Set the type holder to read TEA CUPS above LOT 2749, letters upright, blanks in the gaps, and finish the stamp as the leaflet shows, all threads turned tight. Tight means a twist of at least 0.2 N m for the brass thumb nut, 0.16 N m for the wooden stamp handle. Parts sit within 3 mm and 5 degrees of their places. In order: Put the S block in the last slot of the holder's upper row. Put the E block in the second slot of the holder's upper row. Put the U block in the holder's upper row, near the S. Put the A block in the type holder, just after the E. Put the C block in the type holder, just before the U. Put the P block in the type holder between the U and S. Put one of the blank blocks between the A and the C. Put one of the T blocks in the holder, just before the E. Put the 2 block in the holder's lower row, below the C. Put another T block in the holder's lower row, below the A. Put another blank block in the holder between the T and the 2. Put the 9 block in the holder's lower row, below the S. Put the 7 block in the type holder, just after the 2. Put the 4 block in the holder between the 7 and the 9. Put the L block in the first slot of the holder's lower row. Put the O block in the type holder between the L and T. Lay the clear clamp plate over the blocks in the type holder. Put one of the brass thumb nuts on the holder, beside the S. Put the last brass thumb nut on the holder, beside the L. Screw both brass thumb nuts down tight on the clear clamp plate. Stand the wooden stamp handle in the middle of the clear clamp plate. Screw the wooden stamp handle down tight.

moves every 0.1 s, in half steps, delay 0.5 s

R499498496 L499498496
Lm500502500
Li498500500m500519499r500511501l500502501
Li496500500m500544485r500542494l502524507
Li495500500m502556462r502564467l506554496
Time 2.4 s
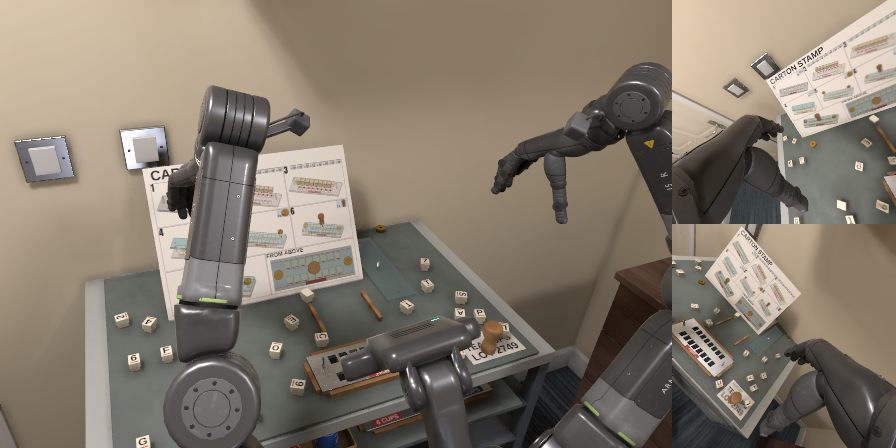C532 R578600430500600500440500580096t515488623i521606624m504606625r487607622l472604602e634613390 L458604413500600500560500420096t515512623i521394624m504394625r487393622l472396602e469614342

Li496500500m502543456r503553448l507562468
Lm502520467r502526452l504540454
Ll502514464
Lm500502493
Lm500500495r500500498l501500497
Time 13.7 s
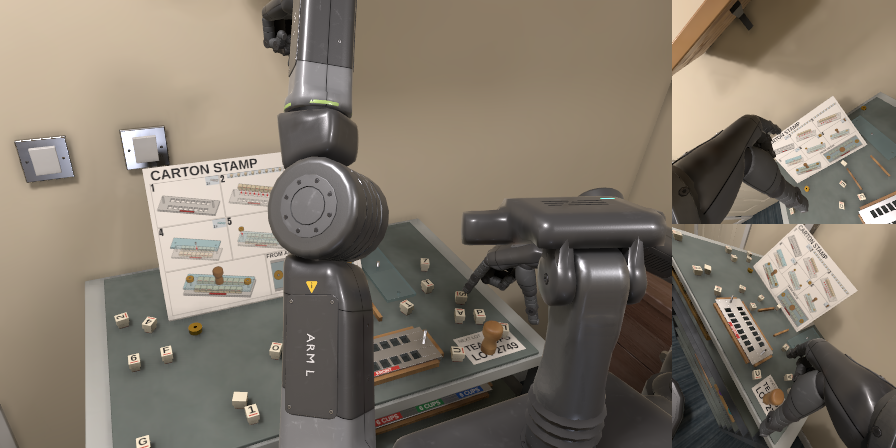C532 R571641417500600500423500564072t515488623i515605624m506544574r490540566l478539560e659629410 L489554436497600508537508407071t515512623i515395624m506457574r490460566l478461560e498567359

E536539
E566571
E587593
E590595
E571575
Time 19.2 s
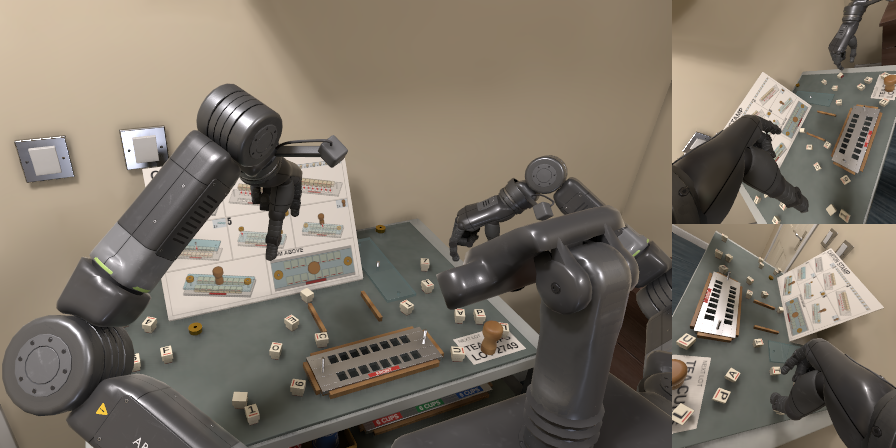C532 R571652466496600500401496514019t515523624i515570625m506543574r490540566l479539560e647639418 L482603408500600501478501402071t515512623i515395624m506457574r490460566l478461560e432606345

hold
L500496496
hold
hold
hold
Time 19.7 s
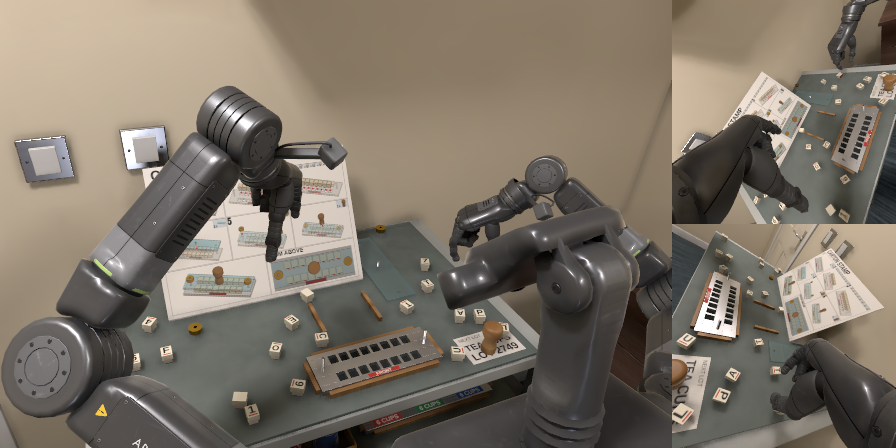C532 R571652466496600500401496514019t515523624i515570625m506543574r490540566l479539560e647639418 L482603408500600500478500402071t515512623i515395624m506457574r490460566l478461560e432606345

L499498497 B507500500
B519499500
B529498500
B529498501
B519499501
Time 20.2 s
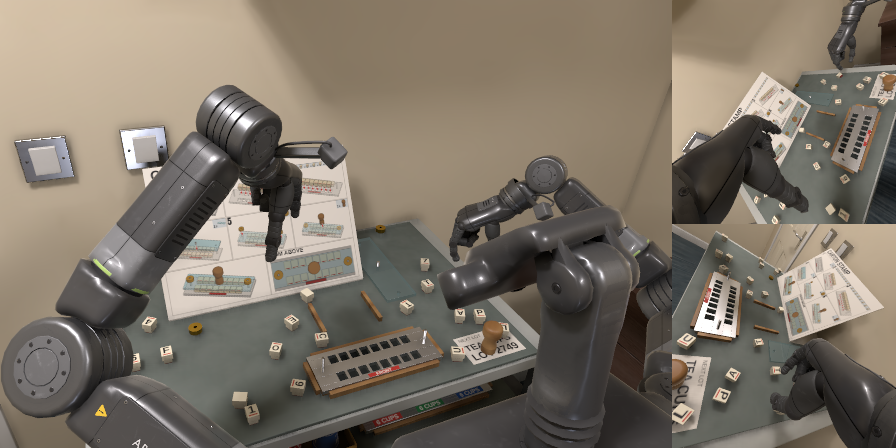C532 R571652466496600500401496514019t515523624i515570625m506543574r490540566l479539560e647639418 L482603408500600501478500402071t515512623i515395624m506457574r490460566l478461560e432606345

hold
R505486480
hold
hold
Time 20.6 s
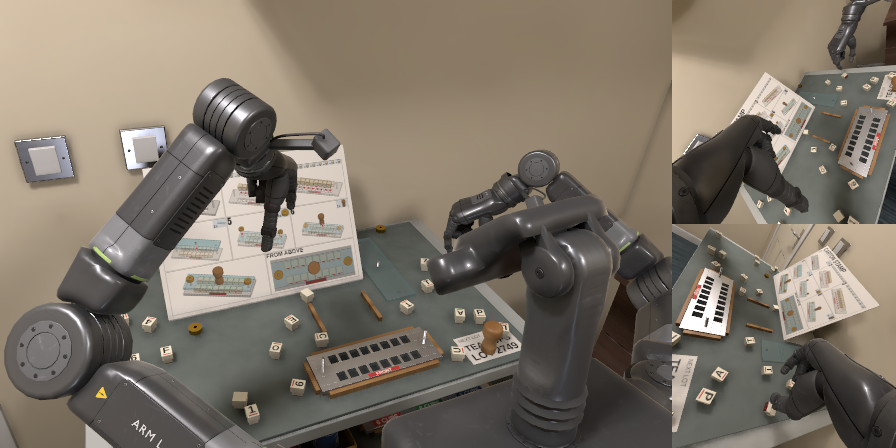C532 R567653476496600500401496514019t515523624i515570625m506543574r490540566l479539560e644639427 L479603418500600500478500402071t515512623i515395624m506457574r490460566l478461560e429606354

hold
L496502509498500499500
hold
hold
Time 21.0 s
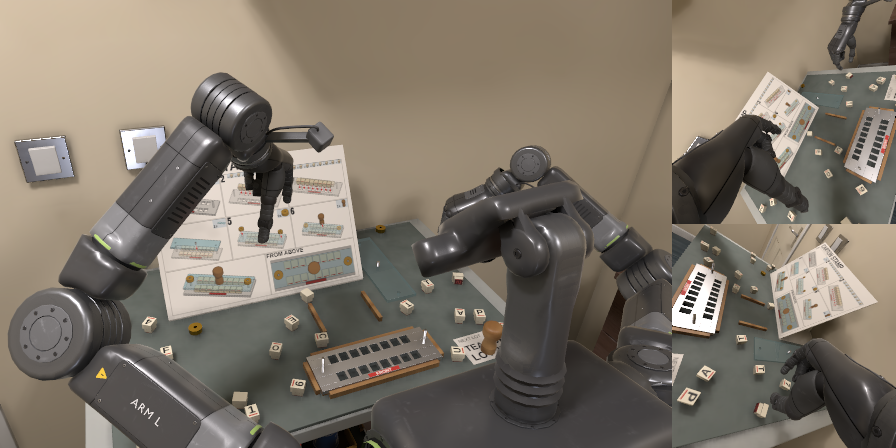C532 R567651476495600501401495514019t515523624i515570625m506543574r490540566l479539560e644639429 L479602418500600501478501402071t515512623i515395624m506457574r490460566l478461560e428605355

L502496492
hold
hold
R501502503493500501500
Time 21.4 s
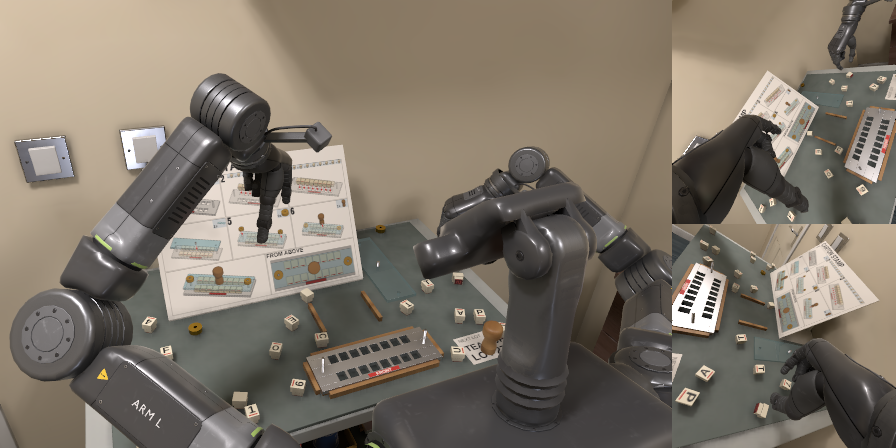C532 R566653477496600500401496514019t515523624i515570625m506543574r490540566l479539560e643639429 L478603420500600500478500402071t515512623i515395624m506457574r490460566l478461560e429606356

R505508507484498501500
R511516514472496502500
R514526522459496502500
R517534529450494502500
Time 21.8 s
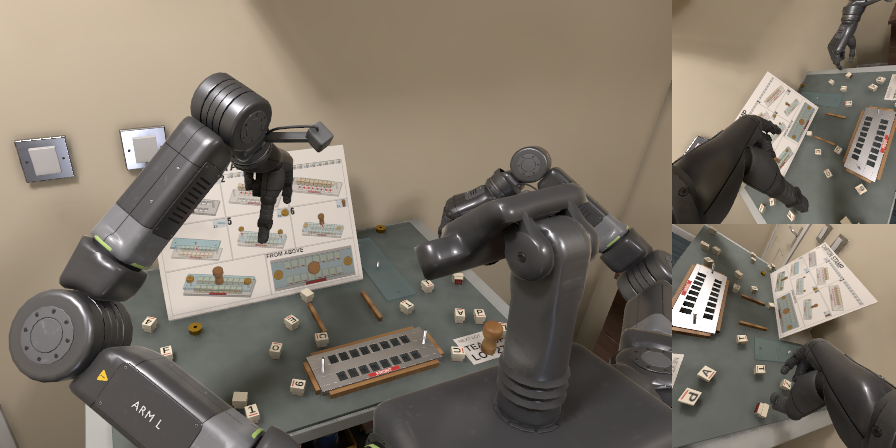C532 R567652476496600500401496514019t515523624i515570625m506543574r490540566l479539560e643639429 L478603419500600500478500402071t515512623i515395624m506457574r490460566l478461560e429605356

R518538531446494500500
R516540526453496501500
R513542520460496500500
R509536509476498499500
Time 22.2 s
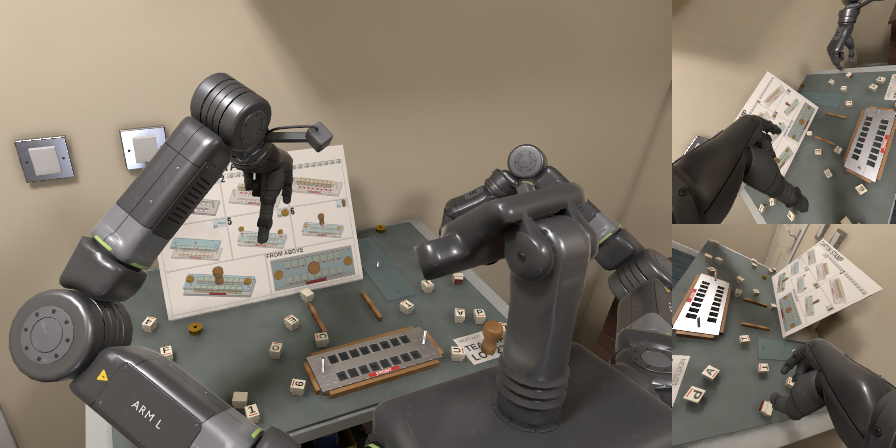C532 R569656479494598480401497513019t515523624i515570625m506543574r490540566l479539560e638640432 L478603419500600500478500402071t515512623i515395624m506457574r490460566l478461560e429605356

R502524501
R502514496
hold
R501498498
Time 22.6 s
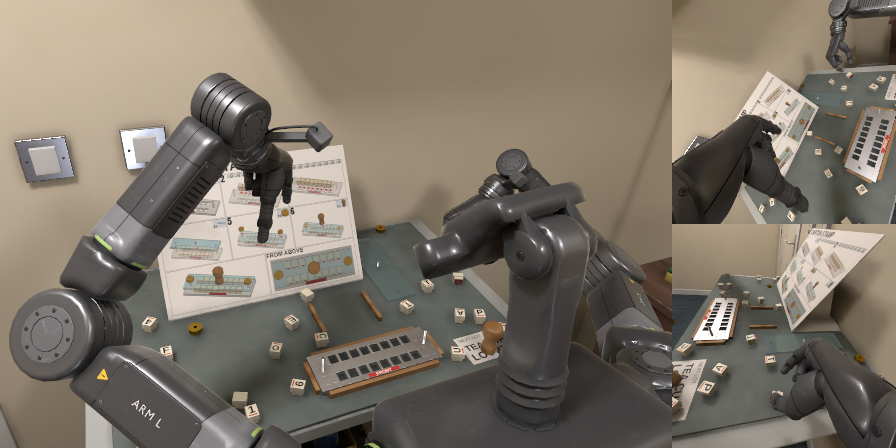C532 R572665484494584447400499510019t515523624i515570625m506543574r490540566l479539560e621640438 L478603419500600500478500402071t515512623i515395624m506457574r490460566l478461560e429605356

hold
hold
R499506497
R499516497
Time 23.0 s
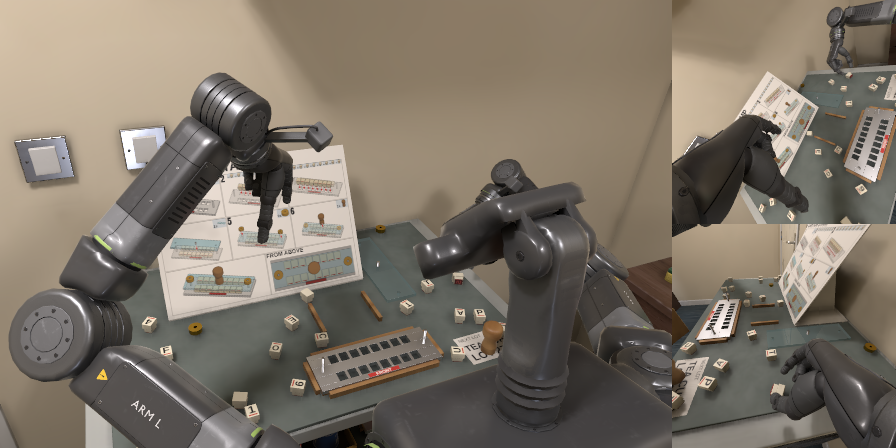C532 R573668484495582443400500509019t515523624i515570625m506543574r490540566l479539560e619641439 L479603419500600500478500402071t515512623i515395624m506457574r490460566l478461560e429605355

R499528497
R501532498
R501528498
R499518497
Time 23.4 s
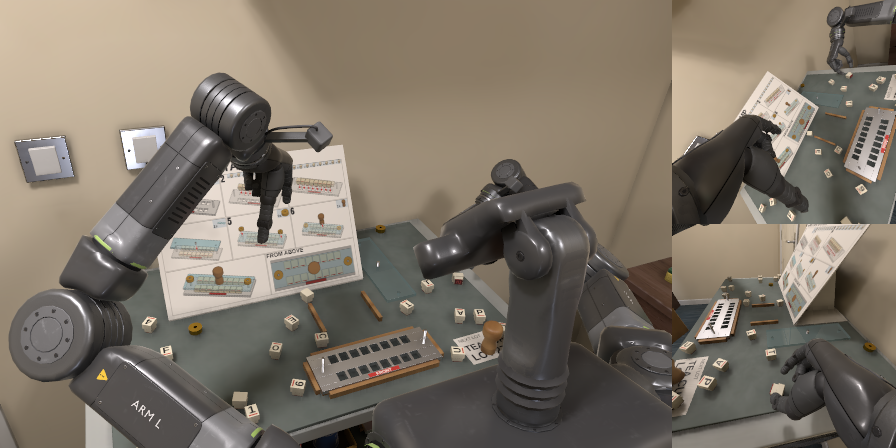C532 R573669484495582444400500509019t515523624i515570625m506543574r490540566l479539560e619641439 L478603419500600500478500402071t515512623i515395624m506457574r490460566l478461560e429605356

R499508497
hold
hold
hold
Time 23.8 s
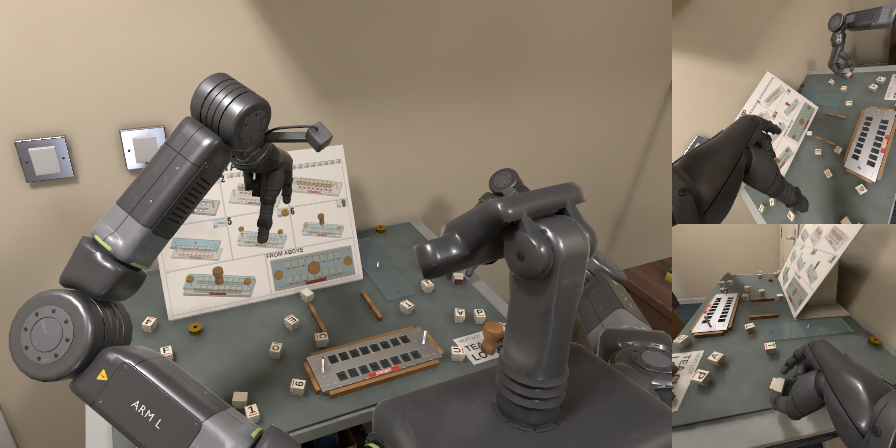C532 R573676484495582444400500509019t515523624i515570625m506543574r490540566l479539560e618644438 L478603419500600500478500402071t515512623i515395624m506457574r490460566l478461560e429605356

Rt500504500i500496500
hold
Ri500496500
Rt500503500i500495500
Rt500503500
Ri500495500
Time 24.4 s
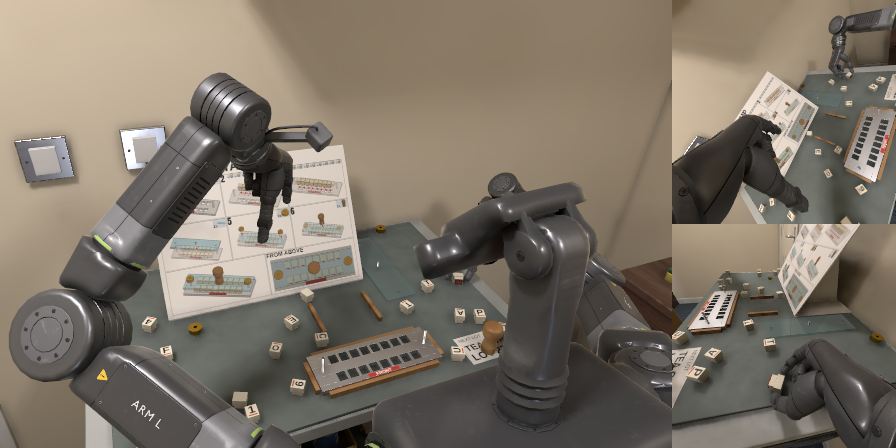C532 R573677484495582444400500509018t515524624i515570625m506543574r490540566l479539560e618644438 L478603419500600500478500402071t515512623i515395624m506457574r490460566l478461560e429605356

Rt500500501i500499500
Rt501503499i501495498m500500499l500500499
Rt501509498i502490497m500500497r500500497l500500497
Rt501514496i502486496l501500497
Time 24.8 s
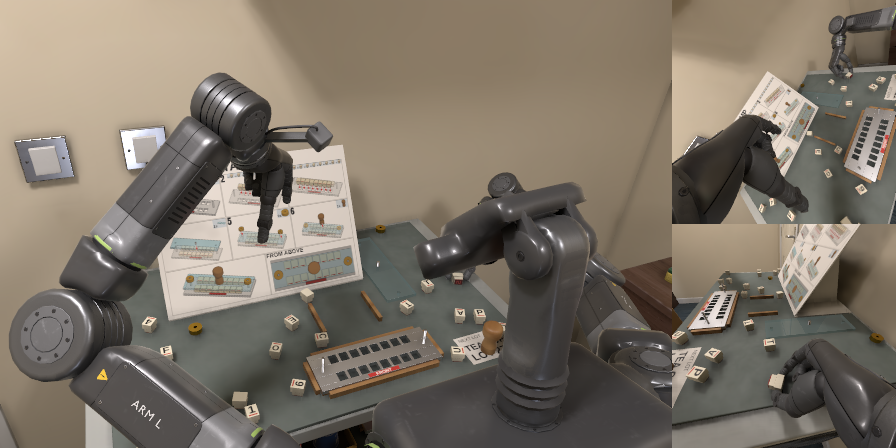C532 R573677484495582444400500509011t515528624i515564625m506543574r490540566l479539560e618644438 L478603419500600500478500402071t515512623i515395624m506457574r490460566l478461560e429605356

Ri502488496m500500497r500500497
Rt501515496i502488496m500500497r500500497l501501498
Rm500500497l501501498
Rm500500497r500500497l500500498
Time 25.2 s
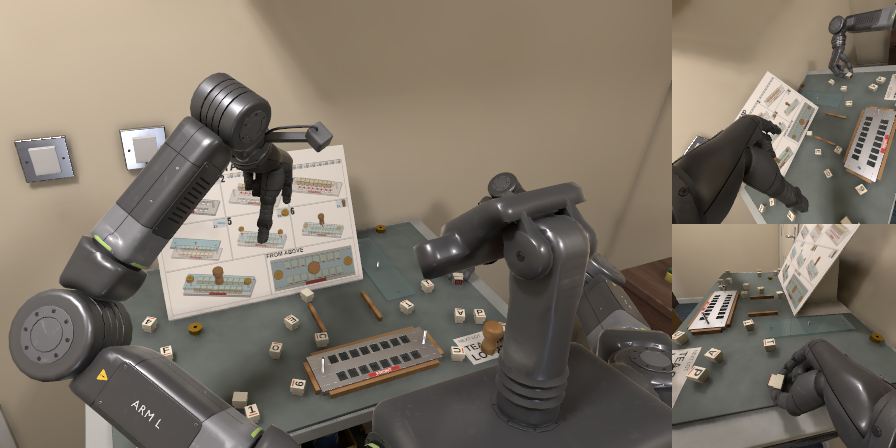C532 R573677484495582444400500509010t515528624i516562625m506544573r490540565l478539559e618644438 L478603419500600500478500402071t515512623i515395624m506457574r490460566l478461560e429605356

R499492497m500500497r500500497l500500498
R499482497
R498464495507498499500m500500497r500501497l500501498
R498446490518494500500
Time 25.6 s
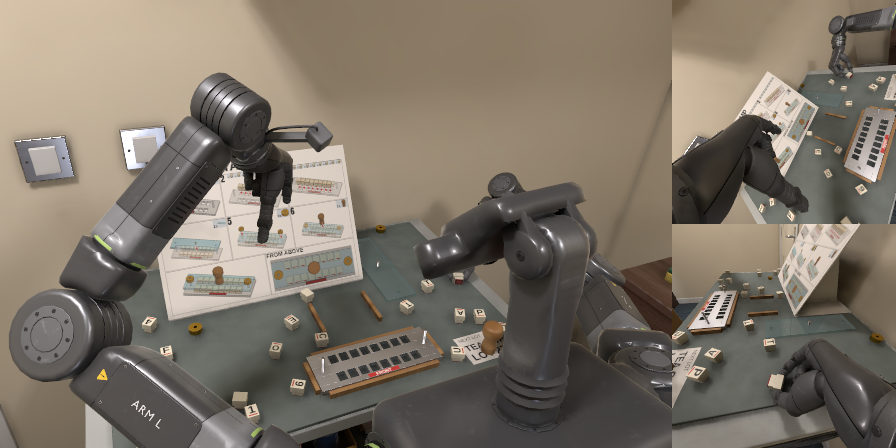C532 R573677484495582444400500509009t515529624i516562625m506544569r490540562l479540556e618644438 L478603419500600500478500402071t515512623i515395624m506457574r490460566l478461560e429605356

R496444485534490499500m500500497r500501498l500501498e550484489
R494460477552484499500e571490479
R492478471565480499500e578504469
R493490470572478502500t502514496m500501499r499501499l500501499e578514463
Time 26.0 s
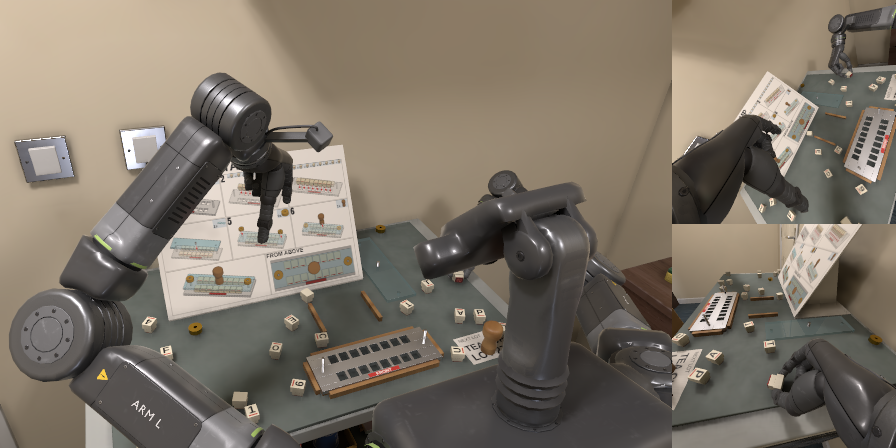C532 R572674484495583445400500509009t515529624i516562625m507544566r490540559l479540553e619643438 L478603419500600500478500402071t515512623i515395624m506457574r490460566l478461560e429605356

R493494470572476507500e578514458
R494500468571476510500
R493504470570476512500
R494506471571476515500
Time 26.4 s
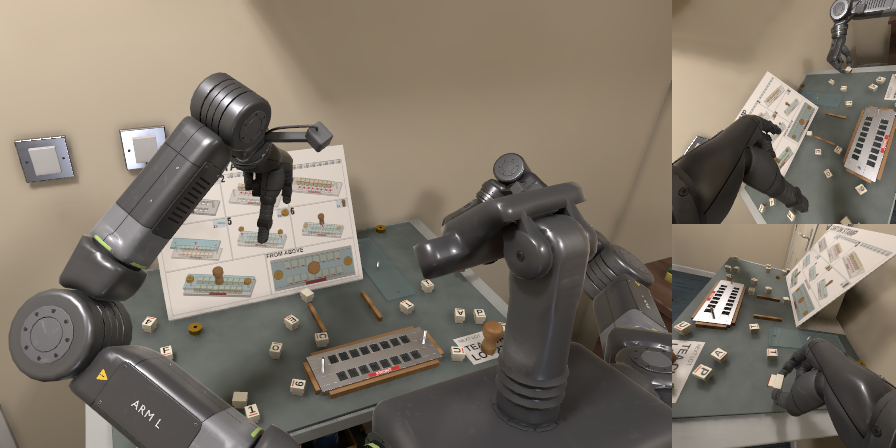C532 R572666482500596471400500500009t515529624i516562625m507544564r490541557l478541552e629641436 L478603419500600500478500402071t515512623i515395624m506457574r490460566l478461560e429605355

R496510471569476518500
R498514472567476522500
R496520476558480522500
R495528482547484518500
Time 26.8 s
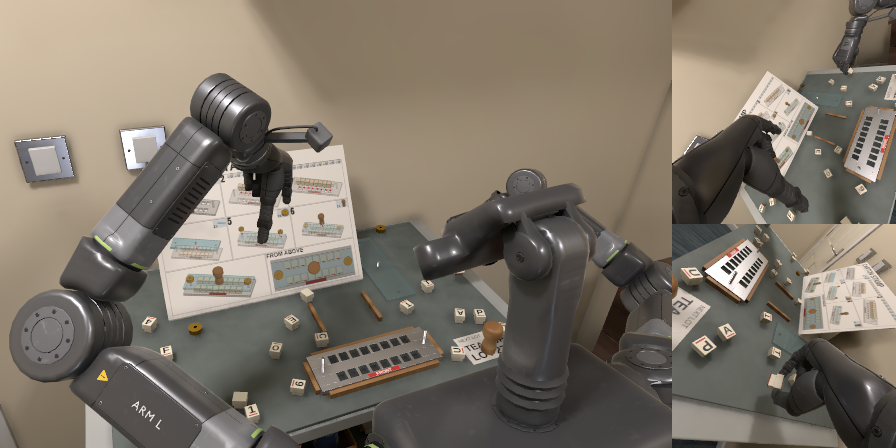C532 R570666478496597523401500483009t516529624i516562625m507545563r490542556l478542551e646644427 L478603419500600500478500402071t515512623i515395624m506457574r490460566l478461560e429606356

R496532489531488513500
R498530495514494507500
R499520497
hold
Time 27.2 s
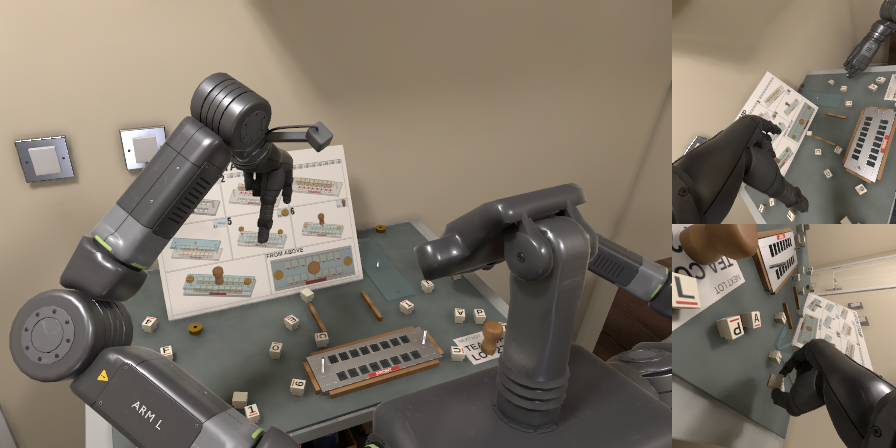C532 R569668474477572565406501466009t516529624i516562625m507545563r490542556l478542551e662645412 L479603419500600500478500402071t515512623i515395624m506457574r490460566l478461560e429606356

R499500497
hold
hold
hold
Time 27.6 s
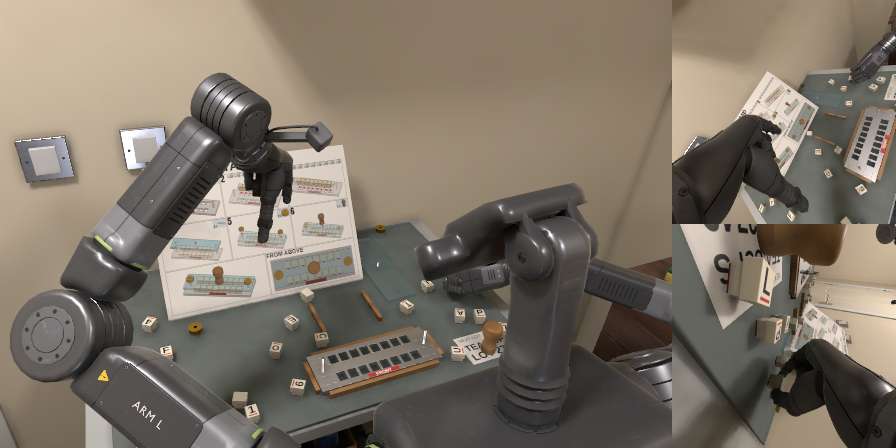C532 R568674473467556576408500460009t516529624i516562625m507545563r490542556l478542551e668645404 L478603419500600500478500402071t515512623i515395624m506457574r490460566l478461560e429606356

R500504500
R498506499
R499504497
R499498497
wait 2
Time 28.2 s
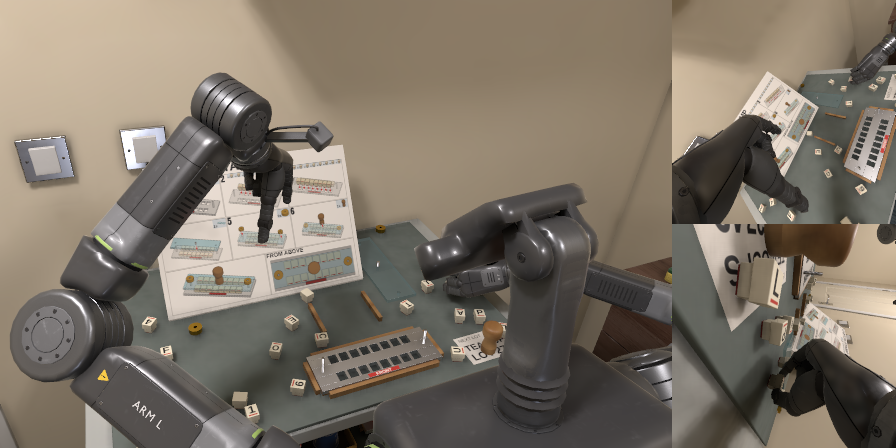C532 R568675473467556576408500460009t516529624i516562625m507545563r490542556l478542551e668645404 L479603419500600500478500402071t515512623i515395624m506457574r490460566l478461560e429606356

hold
hold
hold
Rt502509498i501492498r500501500
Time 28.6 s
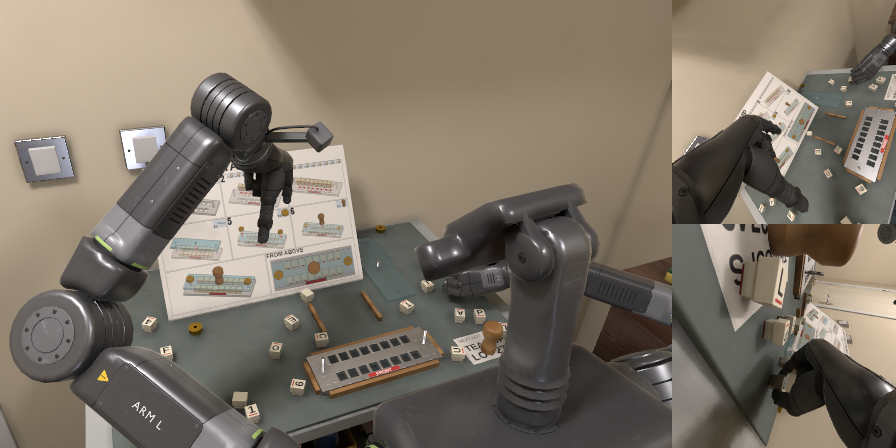C532 R568675473467556576408500460009t515529624i516562625m507545563r490542556l478542551e668645404 L478603419500600500478500402071t515512623i515395624m506457574r490460566l478461560e429606356

Rt500502500i500498500r500501500
Rt500499500i500501500r500499500
Rt500499500i500501500r500499500
Rt500498500i500502500
Rt500498500i500503500
Rt500494500i500506500m500499503r500499502l500499501
Rt500496500i499506500m500499506r500499506l501497503
